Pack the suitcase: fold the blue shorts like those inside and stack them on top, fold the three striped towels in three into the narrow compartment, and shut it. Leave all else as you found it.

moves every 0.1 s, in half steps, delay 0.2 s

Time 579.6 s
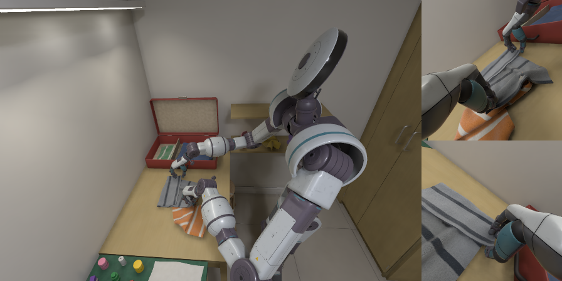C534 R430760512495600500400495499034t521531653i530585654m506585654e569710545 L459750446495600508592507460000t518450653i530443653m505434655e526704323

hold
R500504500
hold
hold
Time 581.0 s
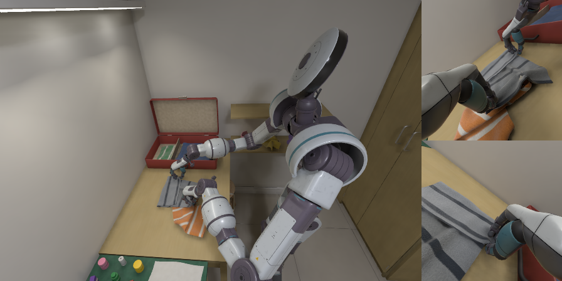C534 R428761511492600500400492499017t521538653i529576654m506575654e568711544 L459751446495600508592507460000t518450653i530443653m505434655e526704323

R497504497t500504500i500496500m500495500
Rt500504500i501496500m500495500
Rt500504500i501496500m500495500
Rt500505500i500495500m500494500
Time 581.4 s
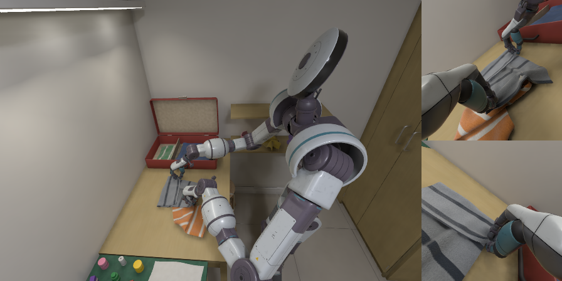C534 R427761511492600500400492499007t522543653i529572654m506569655e567711543 L459751446495600508592507460000t518450653i530443653m505434655e526704323

Rt500506500i500495500m500494500
Rt500506500i500499500
Rt500508499i500500499
Rt500509497i500494498m501495498
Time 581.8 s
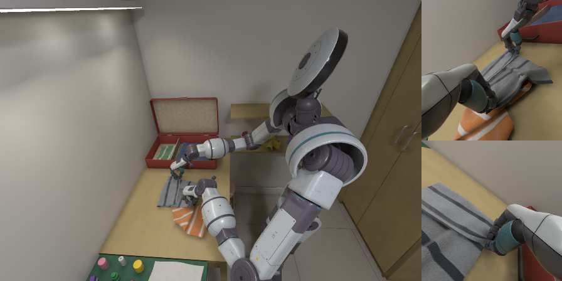C534 R427761511492600500400492499001t522545654i530569655m505564656e567711543 L459751446495600508592507460000t518450653i530443653m505434655e526704323

Rt501519493i499486496m501492496
Rt503528489i499480493m501489494
Rt503530488i499480492m501488494
hold
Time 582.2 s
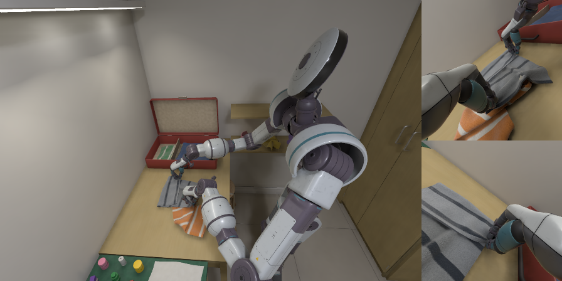C534 R427761511492600500400492499000t521547654i530568655m506563656e567711543 L459751446495600508592507460000t518450653i530443653m505434655e526704323

hold
R504502501
R504496499501502496500
R506488499
R507482497499504494500
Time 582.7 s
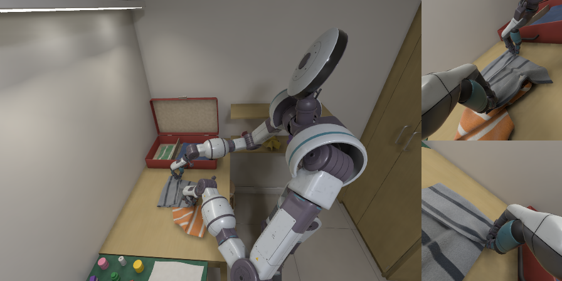C534 R427761511493600500400493500000t521547654i530566655m506562655e567711543 L459751446495600508592507460000t518450653i530443653m505434655e526704323

R509480496500506492500
R512480490500506492500 L500500500
R517488487500508492500
R521496486499510494500
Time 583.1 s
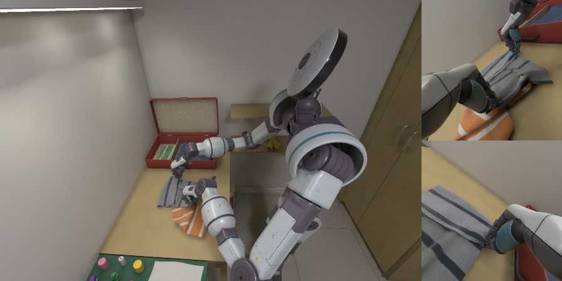C534 R430756510498600500400498503000t521548654i530565655m506561655e566710543 L459750446495600508592507460000t518450653i530443653m505434655e526704323

R522500484499512496500
R522500484500512498500
R520500484500510498500
R520502482501510496500
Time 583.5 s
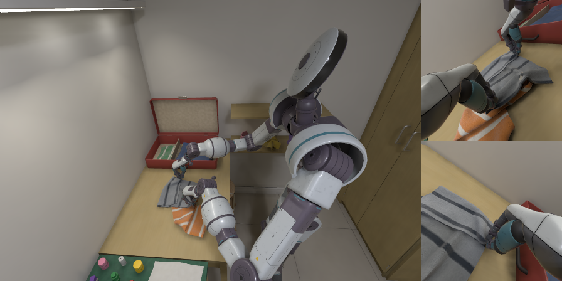C534 R434756507501600499401501512000t521548654i530565655m506561655e569713541 L459750446495600508592507460000t518450653i530443653m505434655e526704323

R518502484501508496500
R514502485500506498500
R510502490
R508502492500504498500
